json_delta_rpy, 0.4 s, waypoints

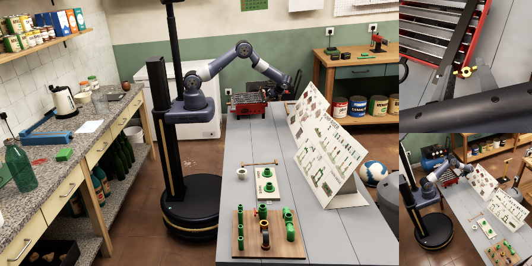R 547 178 143, -39 59 -71, 83 56 0, 35. Base. Camera 392 -1846 914, -16 88 -44, 99 12 -10

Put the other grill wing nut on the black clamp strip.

{"arm": {"position": {"x": -3.8, "y": -0.6, "z": -0.1}, "rotation": {"roll": -0.1, "pitch": 0.0, "yaw": 0.0}, "grip": 0.00}, "base": {"forward": -0.1, "left": 0.2, "turn_left": 0.0}}
